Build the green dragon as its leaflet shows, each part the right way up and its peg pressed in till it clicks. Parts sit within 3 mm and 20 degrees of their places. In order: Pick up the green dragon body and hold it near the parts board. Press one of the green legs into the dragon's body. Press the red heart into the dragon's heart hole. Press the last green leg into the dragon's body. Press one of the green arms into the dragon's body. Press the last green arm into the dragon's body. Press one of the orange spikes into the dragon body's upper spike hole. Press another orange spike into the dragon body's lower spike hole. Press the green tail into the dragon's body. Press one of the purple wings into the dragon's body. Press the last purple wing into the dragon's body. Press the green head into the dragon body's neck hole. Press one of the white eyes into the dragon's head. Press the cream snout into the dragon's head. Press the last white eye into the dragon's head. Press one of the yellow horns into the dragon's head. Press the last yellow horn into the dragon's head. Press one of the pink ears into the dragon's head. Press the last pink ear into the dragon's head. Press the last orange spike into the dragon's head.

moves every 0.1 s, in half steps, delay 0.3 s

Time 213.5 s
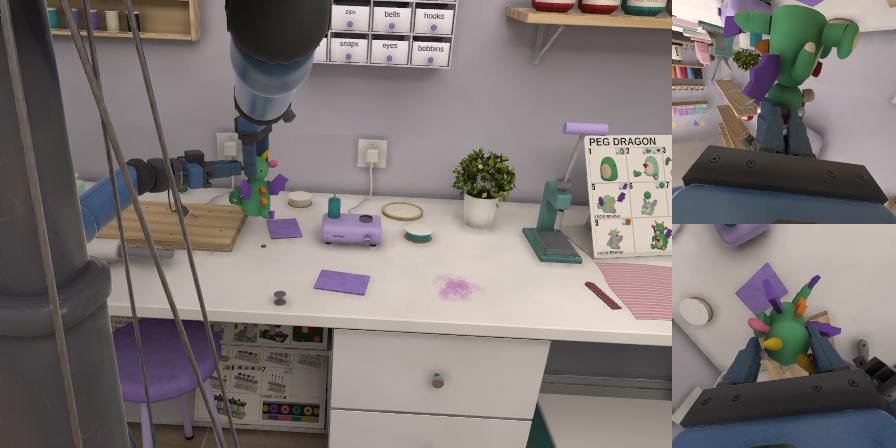C525 R459612571500600500475500403066e472551492 L450608564584506553447498585010e385600454

R496494497498498502500 L515502508
R491494495 L515502508
hold
L511500505
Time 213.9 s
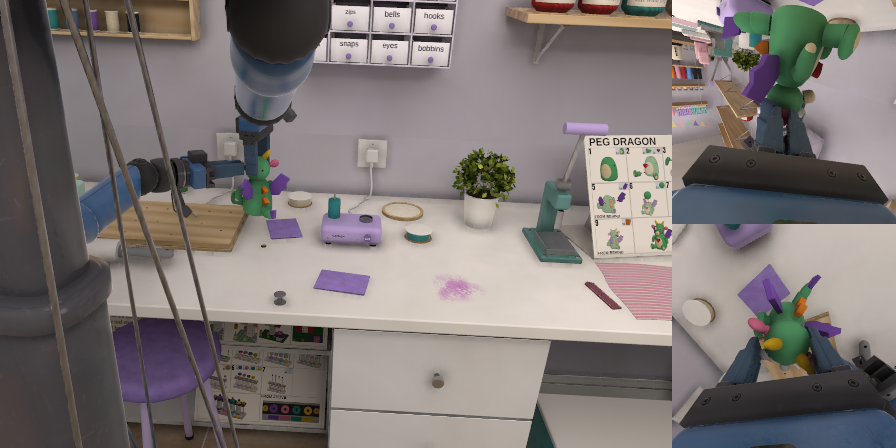C525 R460612571501600500475501403066e472551492 L451609565584506553447498585010e385600455

hold
hold
hold
L504498501
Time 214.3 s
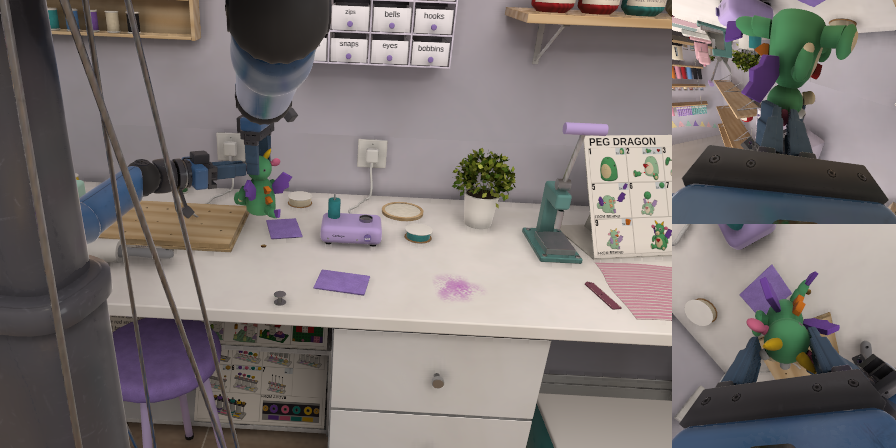C525 R460612572501600501475501403065e473551492 L452609565584506553447498585010e385600456

L498498498
L495498495
L493500493498500500510
L495500495498502500508
hold
